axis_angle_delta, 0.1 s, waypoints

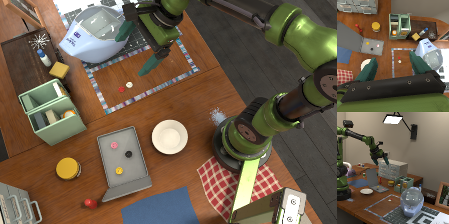R 325 -34 1048, 48 34 -81, 78 -58 21, 88. Camera 115 317 1649, 13 -36 -92, -95 -32 -1

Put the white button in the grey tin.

position: 1.6 -1.6 -4.0; rotation: 0.31 0.07 -0.95 5.7; gripper: 4.8
